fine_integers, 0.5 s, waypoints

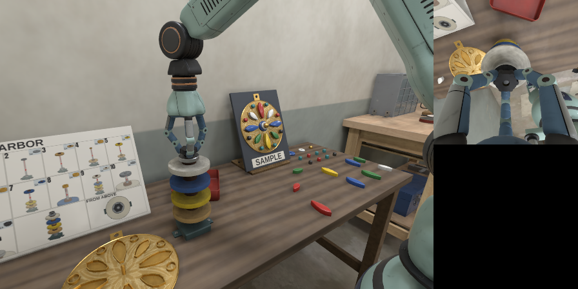R 417 237 249, 0 0 -100, -71 -71 0, 30, tips 0 -23 145, 21 12 145, -20 11 145. Base. Camera -69 425 440, 82 -46 -33, -49 -87 -1
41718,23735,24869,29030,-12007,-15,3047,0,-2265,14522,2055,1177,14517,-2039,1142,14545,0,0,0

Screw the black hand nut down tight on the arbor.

41657,23676,25042,29002,-12028,-14,3728,0,-2731,14560,2458,1354,14564,-2414,1404,14597,-89,5,-2
